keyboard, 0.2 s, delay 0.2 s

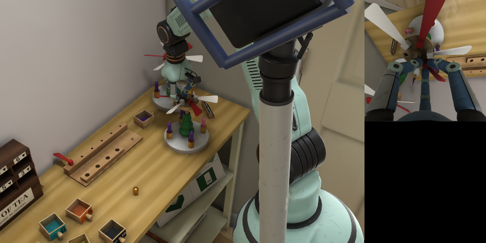R -3 843 1106, 6 99 9, -97 8 -23, 13, tips 0 -14 146, 11 7 145, -13 8 147. Base. Camera 1815, 1 65 76, 100 -1 0

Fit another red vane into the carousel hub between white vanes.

> r2 x1
